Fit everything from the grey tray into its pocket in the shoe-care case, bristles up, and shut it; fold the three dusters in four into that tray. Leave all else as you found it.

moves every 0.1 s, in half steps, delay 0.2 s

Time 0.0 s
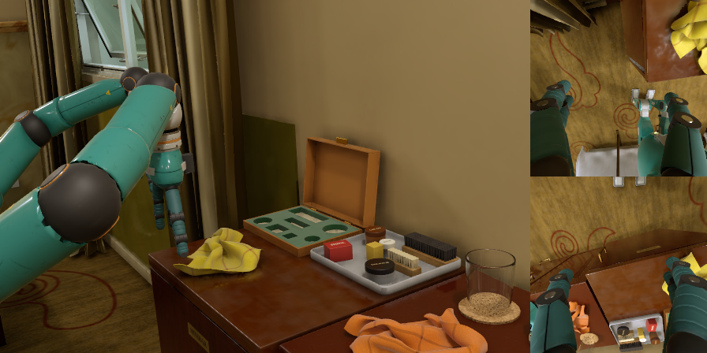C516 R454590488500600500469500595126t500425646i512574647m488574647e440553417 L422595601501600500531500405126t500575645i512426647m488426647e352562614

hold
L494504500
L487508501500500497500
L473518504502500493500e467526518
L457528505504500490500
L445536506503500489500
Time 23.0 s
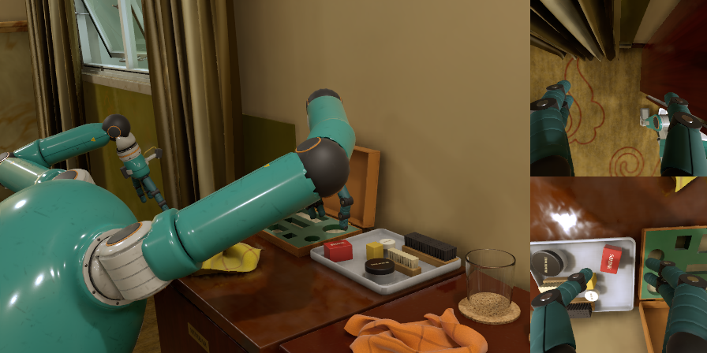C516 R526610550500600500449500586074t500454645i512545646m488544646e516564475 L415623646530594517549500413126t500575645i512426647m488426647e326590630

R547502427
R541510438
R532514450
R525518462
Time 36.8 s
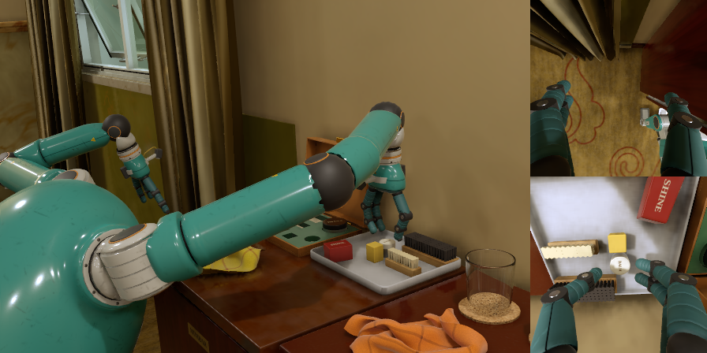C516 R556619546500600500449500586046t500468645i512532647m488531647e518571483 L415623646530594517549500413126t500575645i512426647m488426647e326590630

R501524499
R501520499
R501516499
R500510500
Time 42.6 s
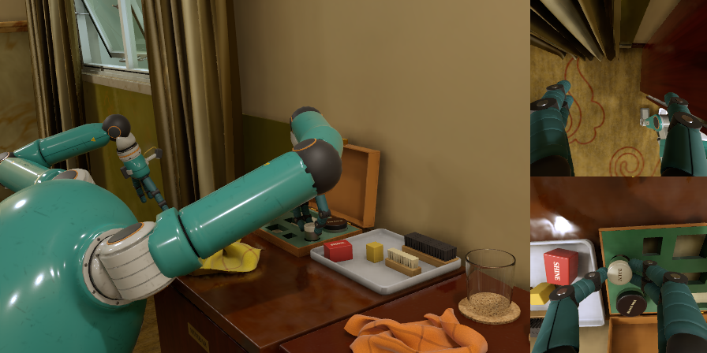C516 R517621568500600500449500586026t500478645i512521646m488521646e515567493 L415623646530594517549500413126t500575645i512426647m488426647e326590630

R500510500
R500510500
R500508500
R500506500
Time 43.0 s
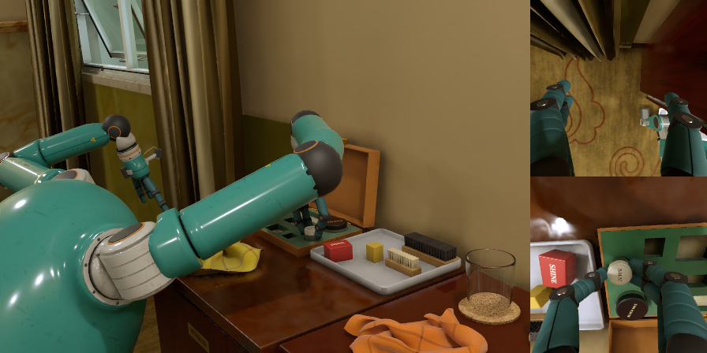C516 R517623568500600500449500586026t500478645i512521646m488521646e515568493 L415623646530594517549500413126t500575645i512426647m488426647e326590630

R500506500
hold
R500502500
hold
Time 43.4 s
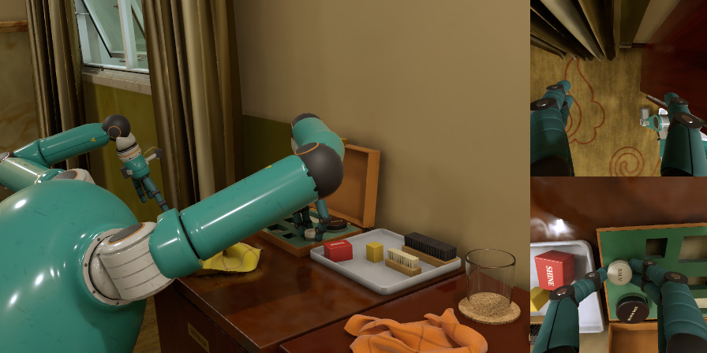C516 R518624568500600500449500586026t500478645i512521646m488521646e515569493 L415623646530594517549500413126t500575645i512426647m488426647e326590630

hold
Rt500505499i500496499m500496499
Rt500501500i500499500m500499500
Rt500499500i500502500m500502500
Rt500498500i500503500m500503500
Rt500496500i500504500m500504500
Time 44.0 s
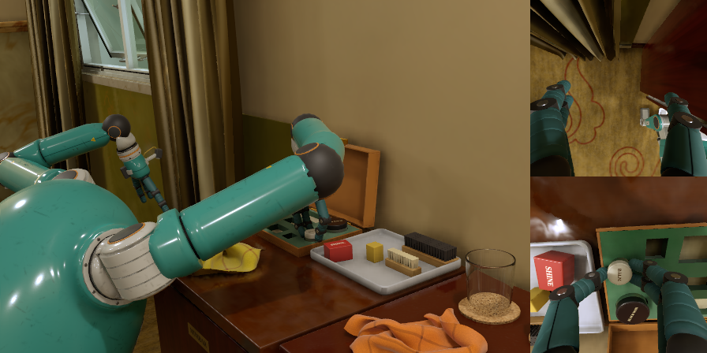C516 R518624568500600500449500586027t500477645i512522646m488521647e515569493 L415623646530594517549500413126t500575645i512426647m488426647e326590630

Ri500504500m500504500
Rt500497500
Rm500502500
Rt500499500
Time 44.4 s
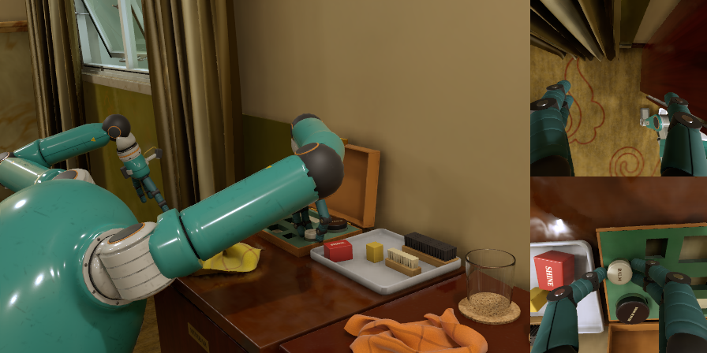C516 R518624568500600500449500586034t500474646i512526647m488525647e515569493 L415623646530594517549500413126t500575645i512426647m488426647e326590630

Rt500499500m500501500
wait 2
R500496500t500501500i500499500m500499500
R500490500
R500480500
R501474499
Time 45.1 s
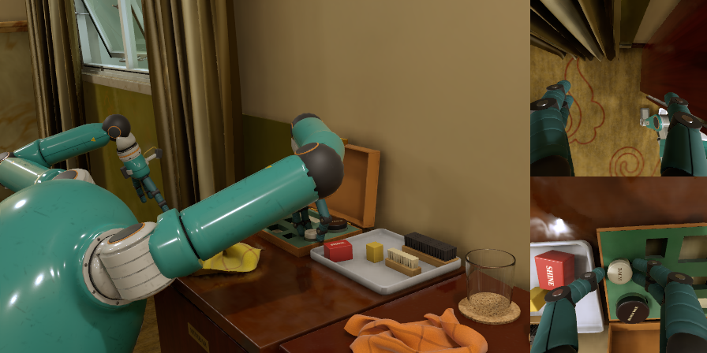C516 R518624568500600500449500586038t500472646i512527647m488527647e515569493 L415623646530594517549500413126t500575645i512426647m488426647e326590630

R507468493
R516464488
R527464476
R539470465e501486472
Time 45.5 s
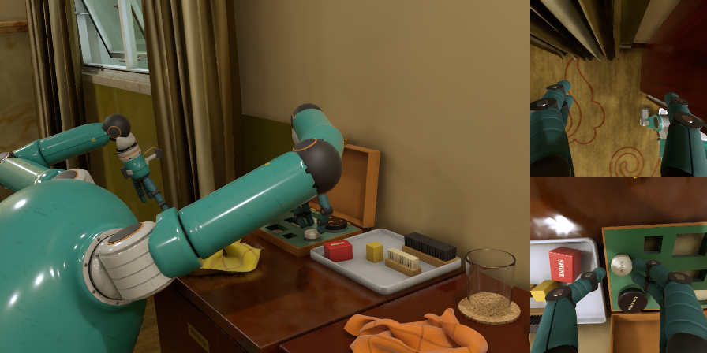C516 R519618567500600500449500586036t500473646i512526647m488526647e515567493 L415623646530594517549500413126t500575645i512426647m488426647e326590630

R549482458
R552492456500498500500
R553498454
R553500454500498500500
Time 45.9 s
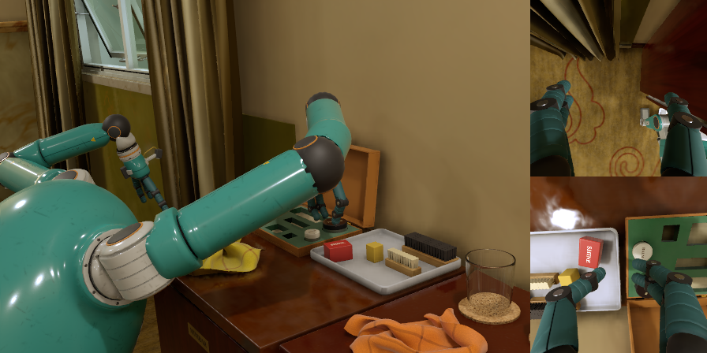C516 R526613560500600500449500586036t500473646i512526647m488526647e515565487 L415623646530594517549500413126t500575645i512426647m488426647e326590630

R555500456
R552500458499498499500e502502473
R545506463e502504476
R537510467500498500500e503504480
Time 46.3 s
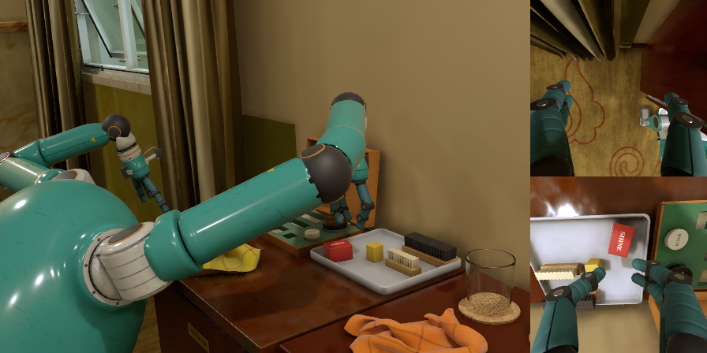C516 R539612549500600500448500585036t500473646i512526647m488526647e517567480 L415623646530594517549500413126t500575645i512426647m488426647e326590630

R529516475
R520518481
R513514488
R509508494
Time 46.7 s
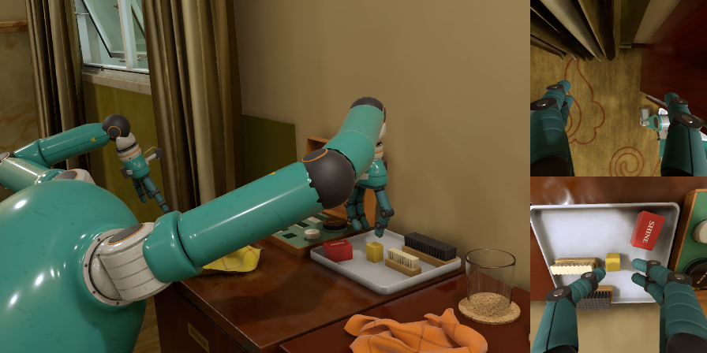C516 R546615543500600500447500585036t500473646i512526647m488526647e518568476 L415623646530594517549500413126t500575645i512426647m488426647e326590630

hold
hold
R500500500
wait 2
R499502499
R499506499
R500510500500502500500
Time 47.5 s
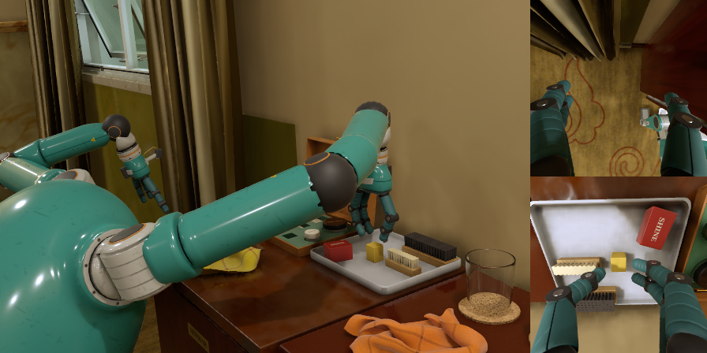C516 R548617542500600500447500585036t500473646i512526647m488526647e518569474 L415623646530594517549500413126t500575645i512426647m488426647e326590630

R499516501
R499520501500502500500
R500520500
R500518500500502500500
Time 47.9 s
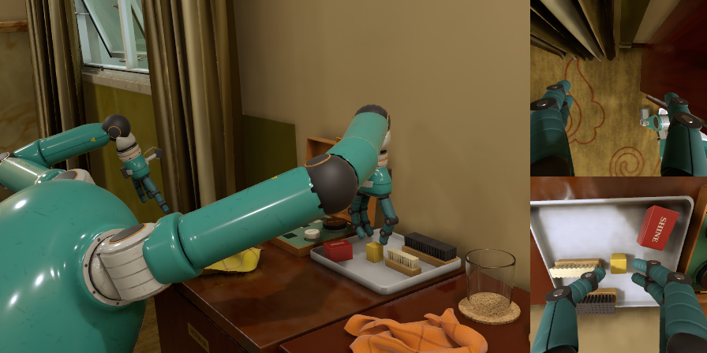C516 R548619542500600500447500585036t500473646i512526647m488526647e518570474 L415623646530594517549500413126t500575645i512426647m488426647e326590630

R499518501500502500500
R499514501500502500500
R500508500
hold
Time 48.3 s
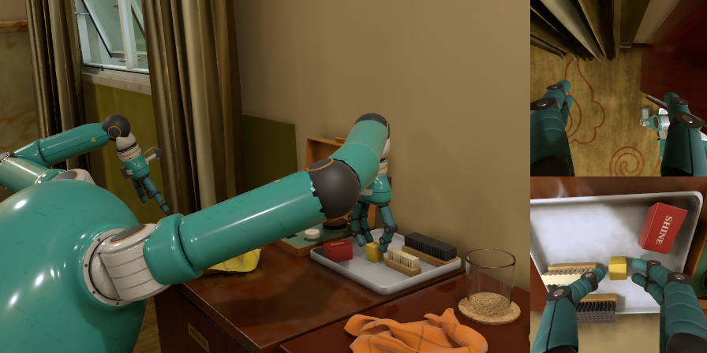C516 R547622542500600500448500586036t500473646i512526647m488526647e519572473 L415623646530594517549500413126t500575645i512426647m488426647e326590630

hold
hold
R500500500t500505500i500495500m500495500
hold
Rt500505500i500495500m500495500
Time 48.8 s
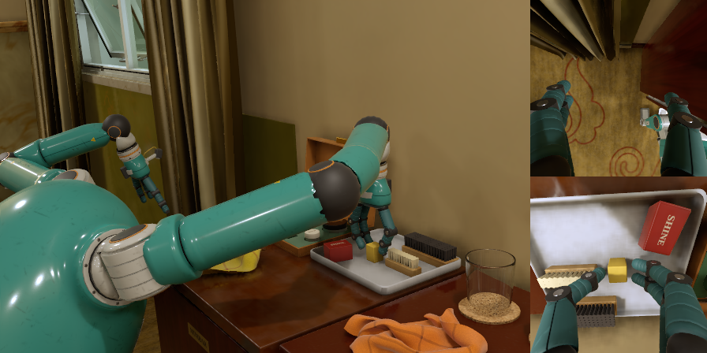C516 R547624542500600500449500586036t500473646i512526647m488526647e519572473 L415623646530594517549500413126t500575645i512426647m488426647e326590630

Rt500505500i500495500m500495500
Rt500505500i500495500m500495500
Rt500501500i500495500m500495500
Rt500503499i500499499m500498499
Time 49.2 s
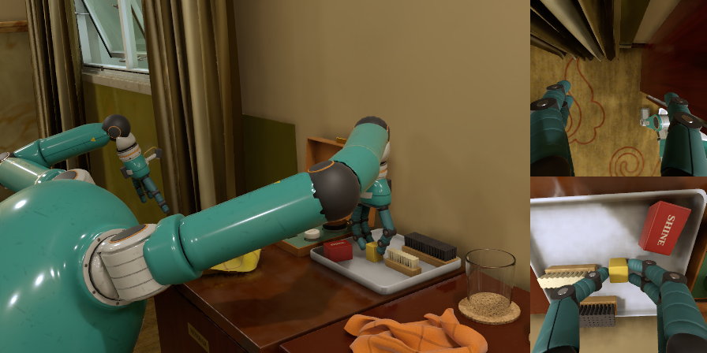C516 R547624542500600500449500586024t500479646i512520647m488520647e519572473 L415623646530594517549500413126t500575645i512426647m488426647e326590630

Rt500507497i500497498m500496498
Rt500511496i500495498m500494498
Rt500511496i500493498m500493498
hold
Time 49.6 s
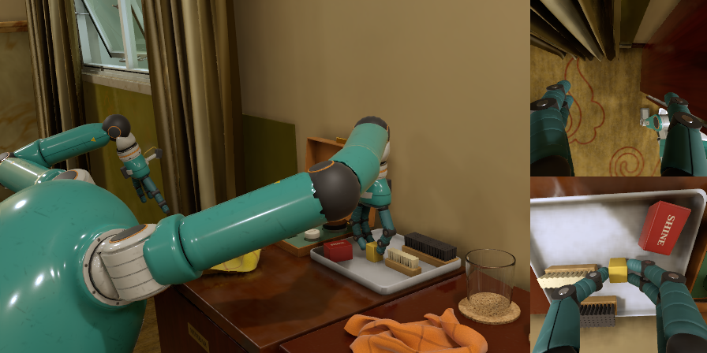C516 R547624542500600500449500586023t500479646i512519646m488519647e519572473 L415623646530594517549500413126t500575645i512426647m488426647e326590630

Rt500509497
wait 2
R500494500
R500488500
R499476501
R497466503
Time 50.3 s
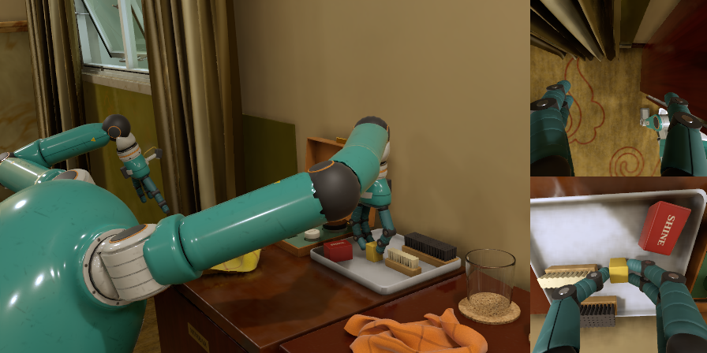C516 R547624542500600500449500586021t500481645i512519646m488519647e519572473 L415623646530594517549500413126t500575645i512426647m488426647e326590630

R490460510
R483458517
R470462526e490476518
R460472533
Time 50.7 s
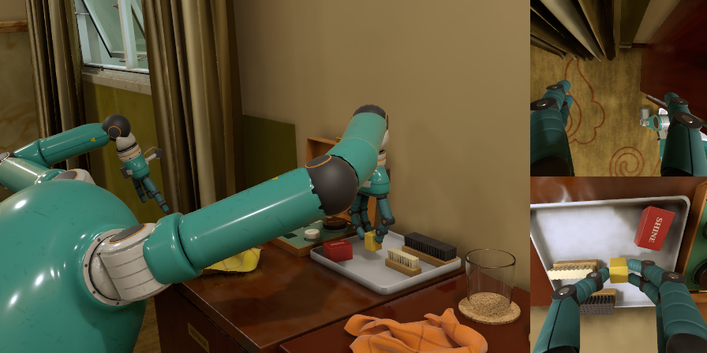C516 R546617543500600500449500586021t500481645i512519646m488519647e518570475 L415623646530594517549500413126t500575645i512426647m488426647e326590630

R451484539
R447494540
R446500541
R446500541
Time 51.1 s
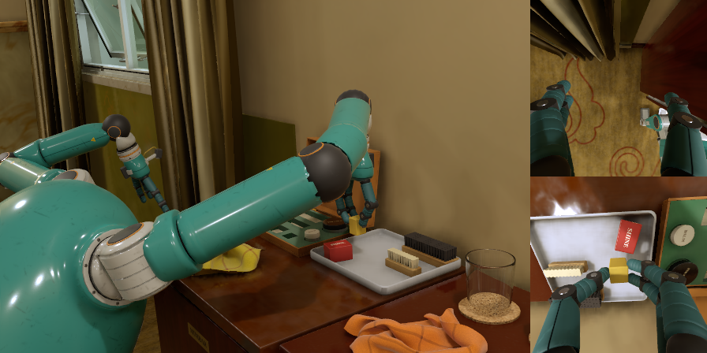C516 R538611550500600500449500586021t500481645i512519646m488519647e517566480 L415623646530594517549500413126t500575645i512426647m488426647e326590630

R446500541e491488531
R446498541e490488532
R444498543e488488537
R446500541
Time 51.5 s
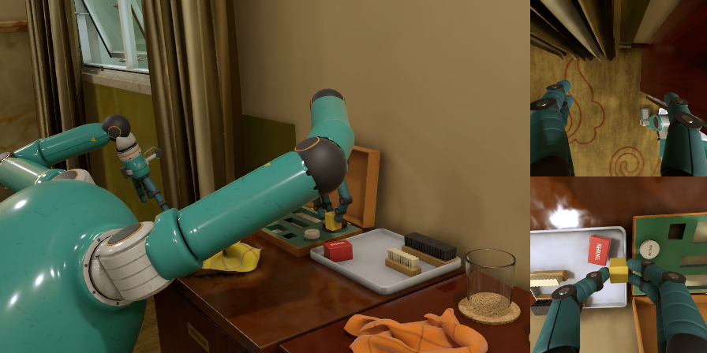C516 R527611558500600500449500586021t500481645i512519646m488519647e515564486 L415623646530594517549500413126t500575645i512426647m488426647e326590630

R446500541
R448502539
R454508536
R461514532
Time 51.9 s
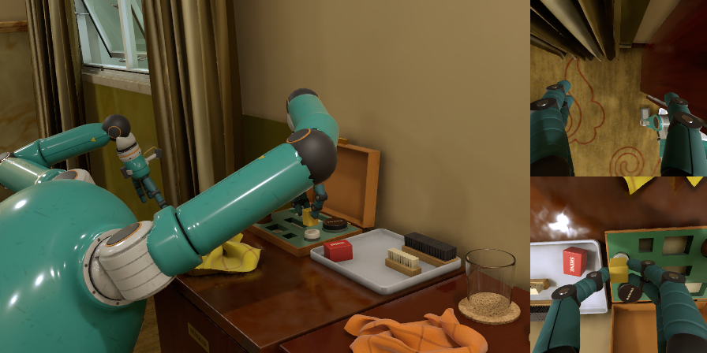C516 R515611567500600500449500586021t500481645i512519646m488519647e513563494 L415623646530594517549500413126t500575645i512426647m488426647e326590630

R471520525
R478524518501502501500
R489522508m500492497
R496520504e500502503
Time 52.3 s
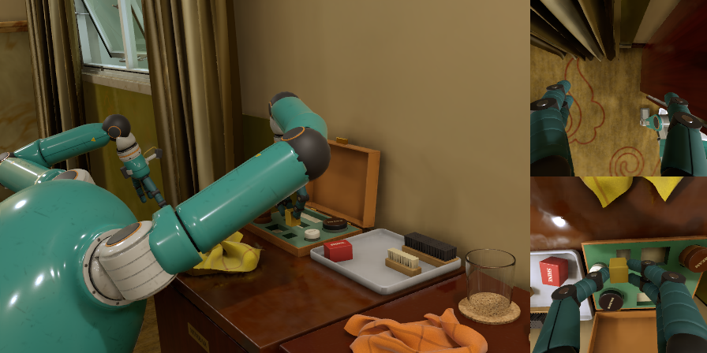C516 R507613574500600500449500586021t500481645i512519646m488519647e511563500 L415623646530594517549500413126t500575645i512426647m488426647e326590630

R499516501
R500510500
hold
hold
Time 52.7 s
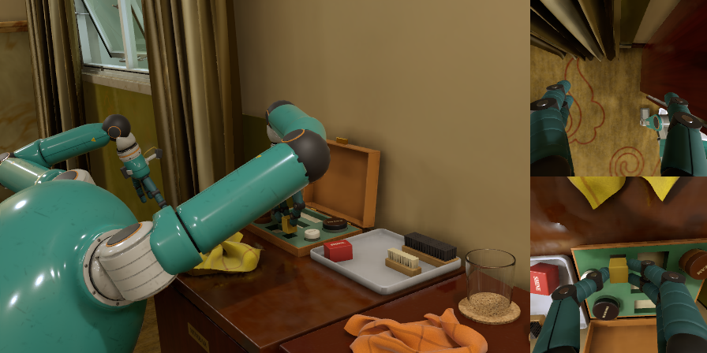C516 R504618576500600500450500586021t500481645i512519646m488519646e511564501 L415623646530594517549500413126t500575645i512426647m488426647e326590630

hold
hold
R500502497
R500506497499498499500
R501508499
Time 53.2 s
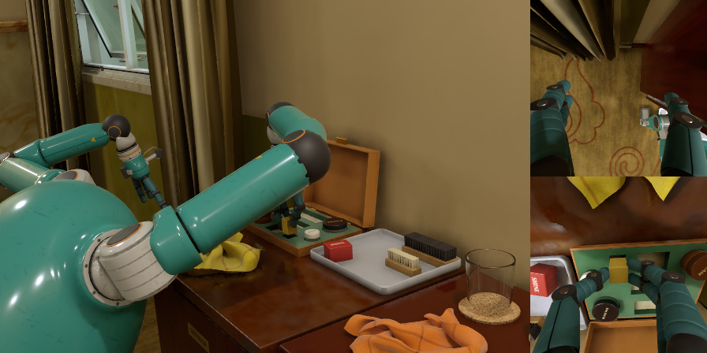C516 R505618576500600500450499586021t500481645i512519646m488519646e511565501 L415623646530594517549500413126t500575645i512426647m488426647e326590630

R500510500
R500510500
R500510500
R500510500
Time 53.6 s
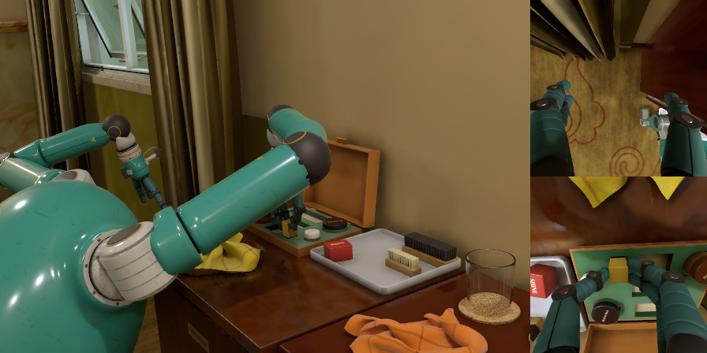C516 R505620575500600500449500586021t500481645i512519646m488519646e511565501 L415623646530594517549500413126t500575645i512426647m488426647e326590630

R500510500
R500510500
R500508500
R500506500
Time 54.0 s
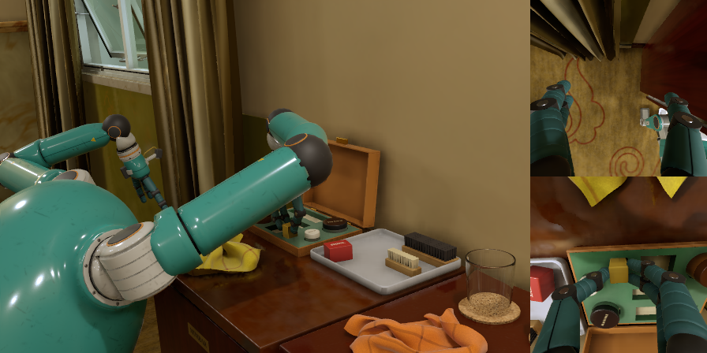C516 R505622575500600500449500586021t500481645i512519646m488519646e512566501 L415623646530594517549500413126t500575645i512426647m488426647e326590630

R500506500
hold
hold
R500502500
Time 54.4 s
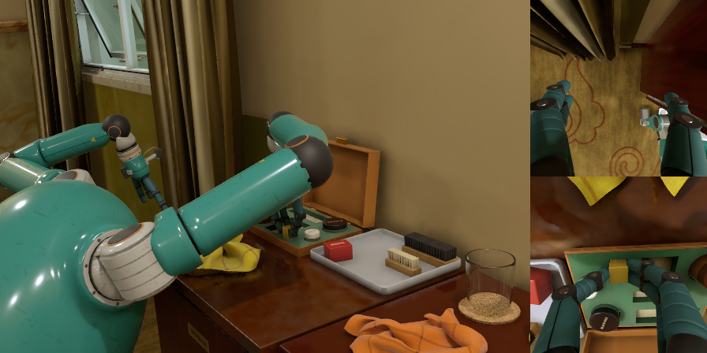C516 R505623575500600500449500586021t500481645i512519646m488518646e512567501 L415623646530594517549500413126t500575645i512426647m488426647e326590630

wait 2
Rt500504499i500496499m500496499
Rt500501500i500499500m500499500
Rt500499500i500502500m500502500
Rt500498500i500503500m500503500
Rt500497500i500504500m500504500
Rt500497500i500504500m500504500
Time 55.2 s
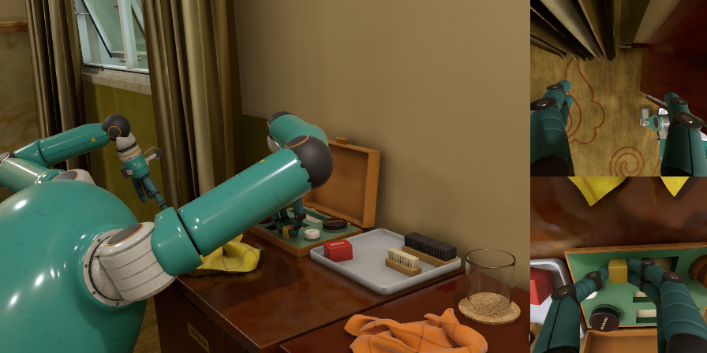C516 R505623575500600500449500586023t500479646i512520646m488519646e512567501 L415623646530594517549500413126t500575645i512426647m488426647e326590630

Rt500497500
R500500500m500502500
hold
Rt500499500m500501500
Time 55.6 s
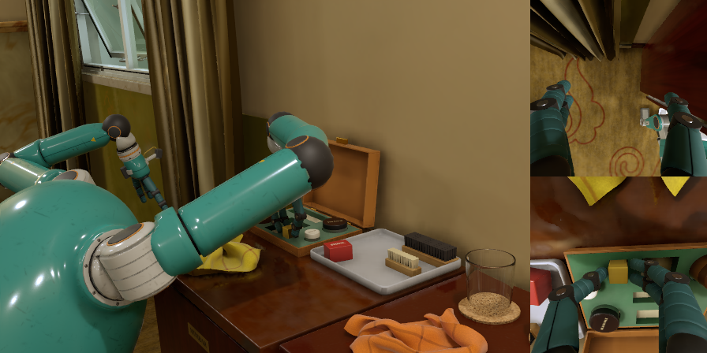C516 R505624575500600500449500586032t500475646i512524646m488524646e512567501 L415623646530594517549500413126t500575645i512426647m488426647e326590630

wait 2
R500496500t500492500i500508500m500508500
R500490500
R500480500
R501474499
R504468493
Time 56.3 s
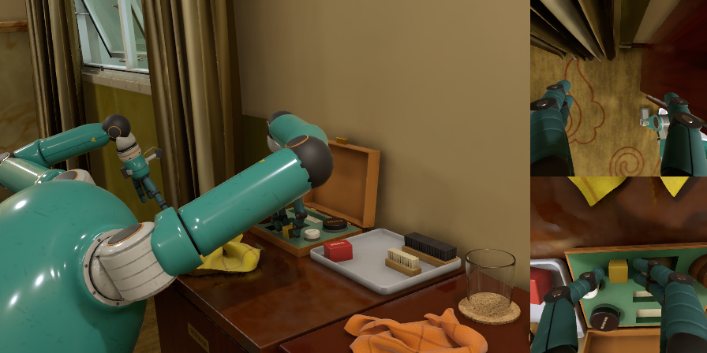C516 R505623575500600500449500586044t500469646i512530646m488530647e512567501 L415623646530594517549500413126t500575645i512426647m488426647e326590630

R512464486
R520466475500502500500e502484476
R532472464500506500500e505484465
R538482455500510500500e509490455
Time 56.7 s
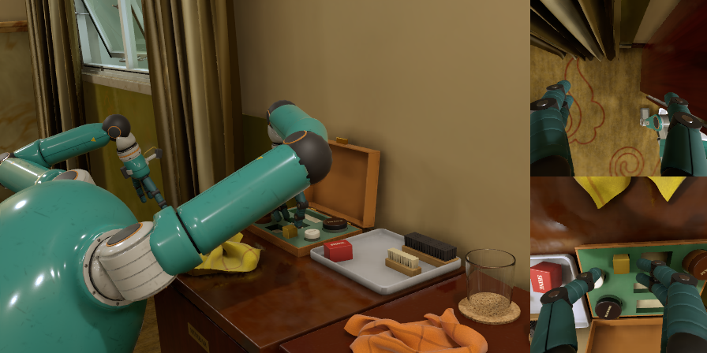C516 R506616574500600500449500586049t500467646i512532646m488532646e511565500 L415623646530594517549500413126t500575645i512426647m488426647e326590630

R542490451500514500500e512498452
R545496448500516500500e512502449
R546500447500516500500e511504451
R543502450500516500500e508502453
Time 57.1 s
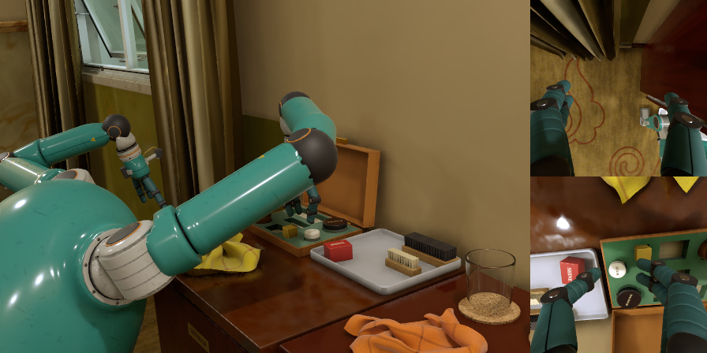C516 R513612565500600500455500589049t500466646i512532646m488533646e513562491 L415623646530594517549500413126t500575645i512426647m488426647e326590630

R543504453500516500500
R536508460500514500500
R529514467499512501500
R520518475500508500500
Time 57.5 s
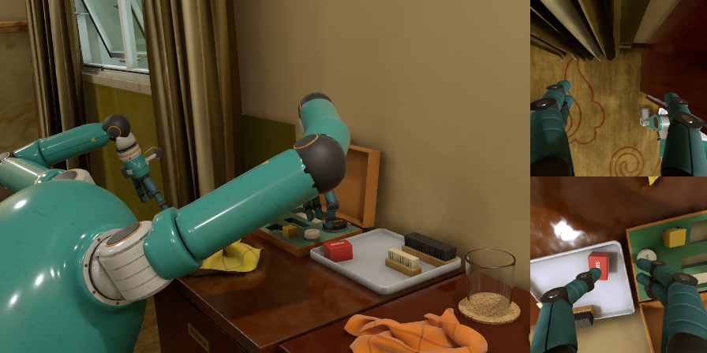C516 R523612554500600501466499594049t500466646i512532646m488533646e515563480 L415623646530594517549500413126t500575645i512426647m488426647e326590630

R516518482500506500500
R510514487
R507508493
R503504497
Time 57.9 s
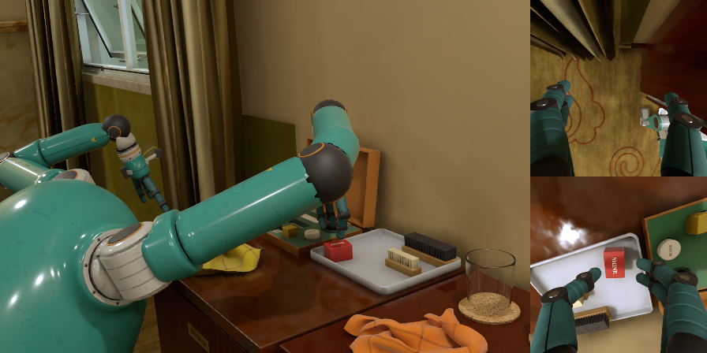C516 R528615549500600501472499596049t500466646i512532646m488533646e517566475 L415623646530594517549500413126t500575645i512426647m488426647e326590630

hold
hold
hold
R500502500
R500506500
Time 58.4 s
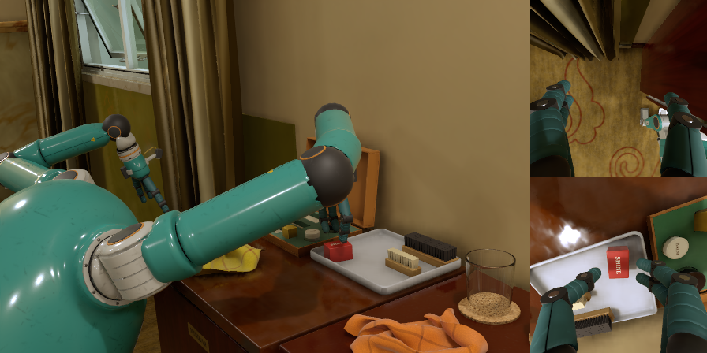C516 R529617547500600500473499596049t500466646i512532646m488533646e517566474 L415623646530594517549500413126t500575645i512426647m488426647e326590630

R500512500500502500500
R501516499
R501520499499500499500
R503524500
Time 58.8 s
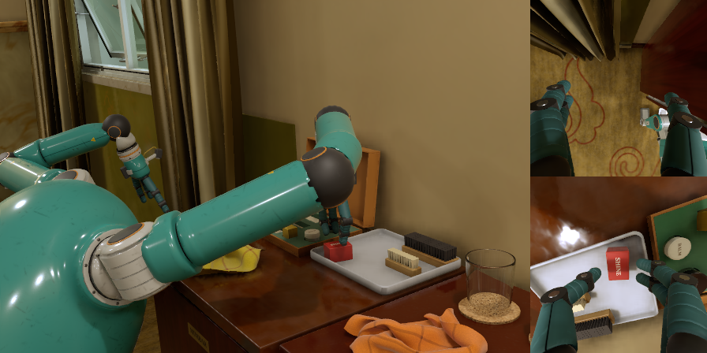C516 R529618547500600501474499597049t500466646i512532646m488533646e517567474 L415623646530594517549500413126t500575645i512426647m488426647e326590630

R501524501
R500520500
R500512500
R501508499
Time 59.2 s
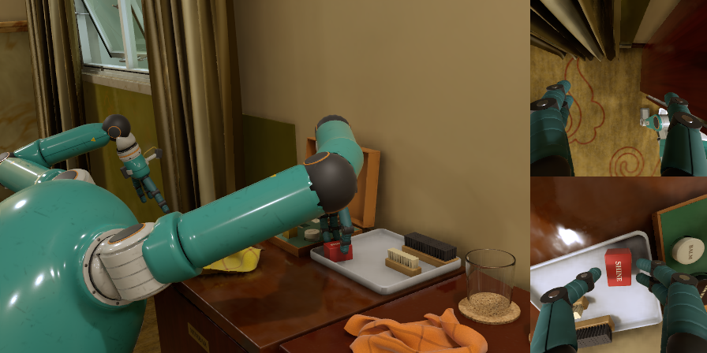C516 R529623547500600500474500596049t500466646i512532646m488533646e518569474 L415623646530594517549500413126t500575645i512426647m488426647e326590630

hold
R500502500
hold
hold
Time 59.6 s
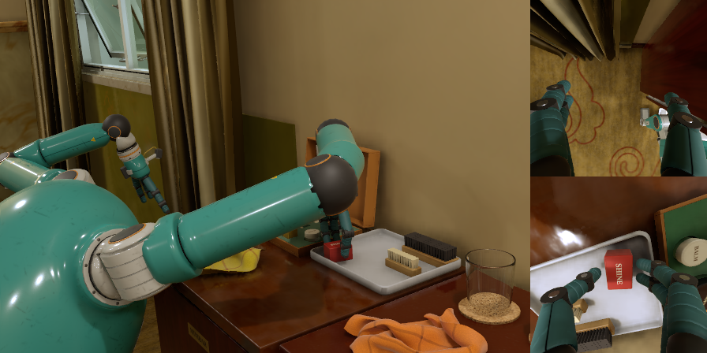C516 R529625547500600500474500596049t500466646i512532646m488533646e518570473 L415623646530594517549500413126t500575645i512426647m488426647e326590630

Rt500505500i500495500m500495500
hold
Rt500505500m500495500
Rt500506500i500495500m500495500
Rt500506500i500495500m500495500
Rt500506500m500495500
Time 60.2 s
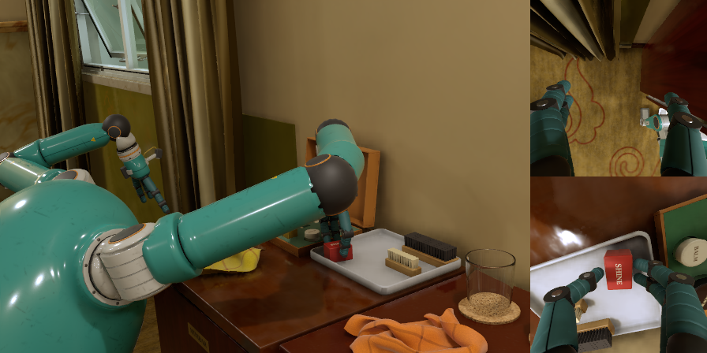C516 R529625547500600500474500596041t500470646i512529646m488529646e518570473 L415623646530594517549500413126t500575645i512426647m488426647e326590630

Rt500501500i500500501m500499500
Rt500505498i500497499m500497499
Rt500510496i500493498m500493498
Rt500513495i500490497m500491497
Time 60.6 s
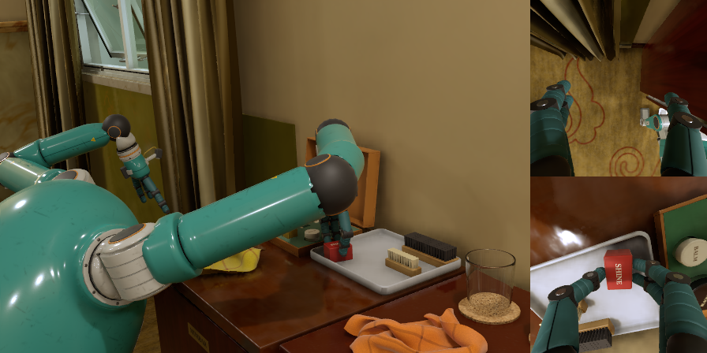C516 R529625547500600500474500596034t500475646i512526647m488525647e518570473 L415623646530594517549500413126t500575645i512426647m488426647e326590630

Rt500512496
Ri500490497m500490497
hold
hold
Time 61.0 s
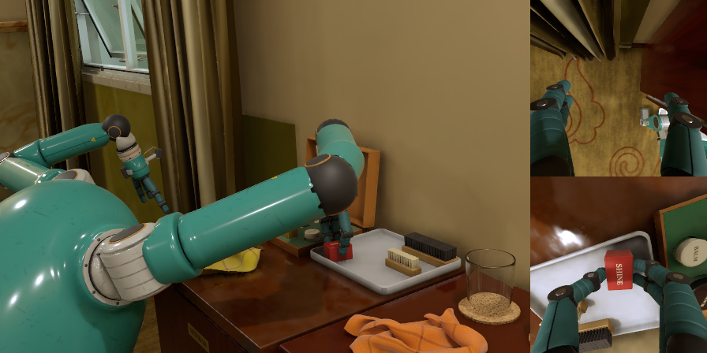C516 R529625547500600500474500596031t500477645i512525646m488525646e518570473 L415623646530594517549500413126t500575645i512426647m488426647e326590630

R500494500
R500488500
R499476501e494484503
R497466503500502500500
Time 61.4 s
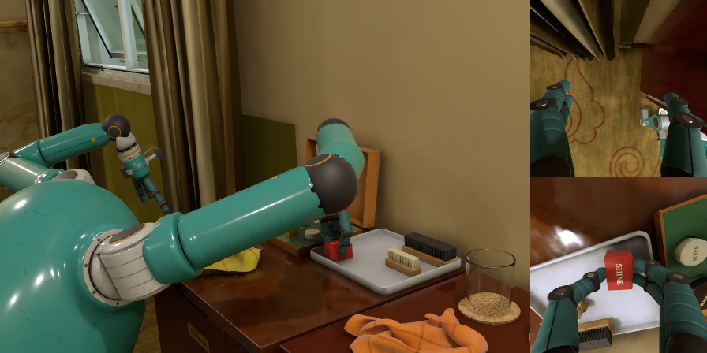C516 R529624547500600500474500596031t500477645i512525646m488525646e518570473 L415623646530594517549500413126t500575645i512426647m488426647e326590630

R493458510500508500500
R488458517500514500500
R483462525500522500500
R477470531500528500500
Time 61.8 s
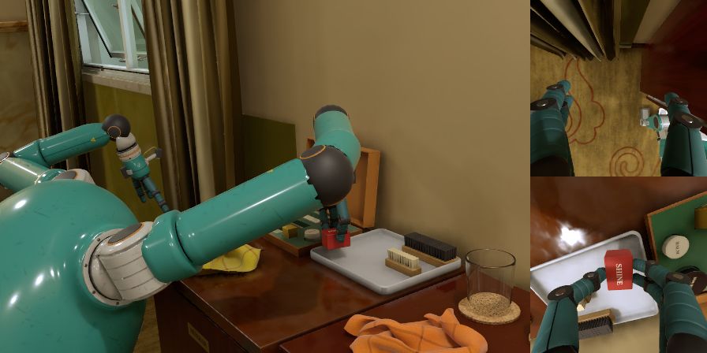C516 R528617548500600500477500597031t500477645i512525646m488525646e517566475 L415623646530594517549500413126t500575645i512426647m488426647e326590630

R473482535500532500500
R472492538500534500500
R472498538500534500500e489486535
R472500538501534501500e488484534
